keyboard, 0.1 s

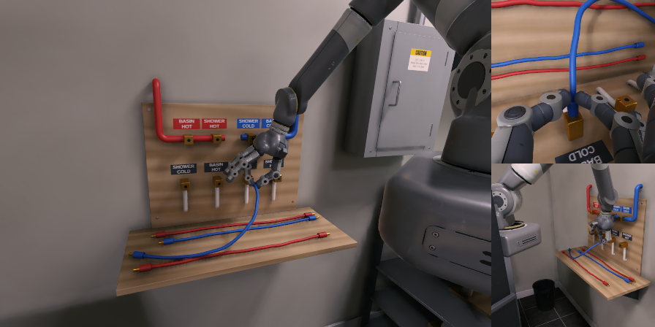R 40 261 772, -35 94 2, -91 -34 -23, 4, tips 0 -15 175, 30 94 176, 0 12 177, -30 95 177. Camera 435, 1 25 97, 100 -3 0

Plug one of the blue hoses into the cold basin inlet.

> a1 r1 w4 x4
